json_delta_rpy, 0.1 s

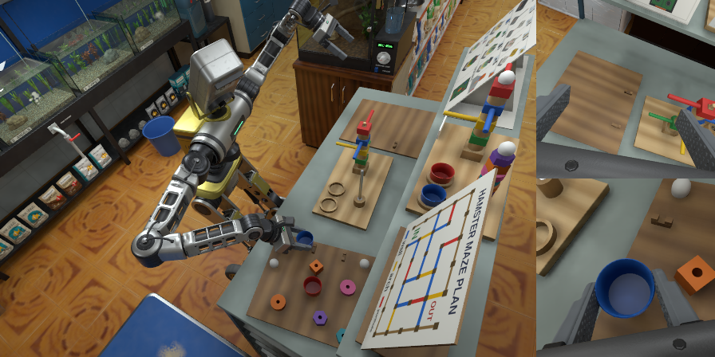R 432 -282 75, 59 38 -71, 54 -84 0, 54. L 434 319 408, 77 0 -64, 1 -100 0, 110. Base. Camera 647 -769 1010, -34 57 -75, 92 35 -16

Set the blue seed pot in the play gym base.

{"right": {"position": {"x": 3.6, "y": 21.7, "z": 1.3}, "rotation": {"roll": 0.0, "pitch": 0.1, "yaw": 3.7}, "grip": 0.47}}
